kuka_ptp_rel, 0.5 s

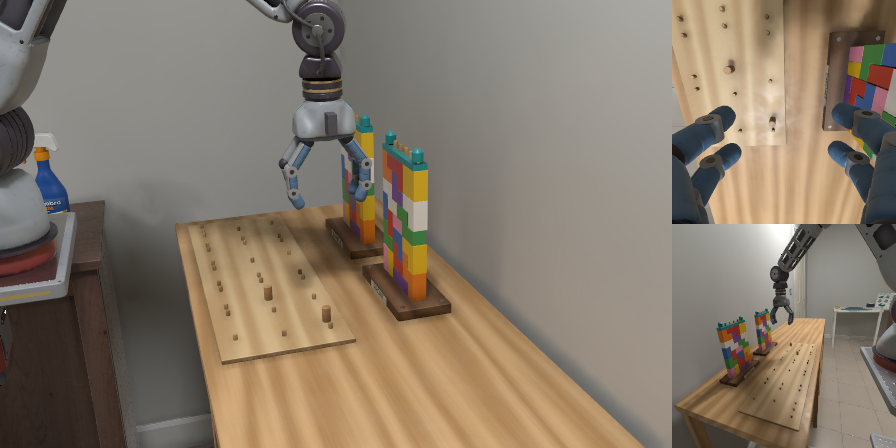R joints 18 26 104 0 50 -18, 769 -165 1033, 0 1 -100, 100 0 0, 79, tips 18 -48 147, 18 48 147, -18 48 147, -18 -48 147. Torso joints 453. Camera 498 -1220 1386, 24 91 -35, 96 -27 -4

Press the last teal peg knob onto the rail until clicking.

PTP_REL {A1 8.30, A2 -0.89, A3 -4.37, A4 -0.06, A5 5.30, A6 -8.24}
GRIP(79.8)
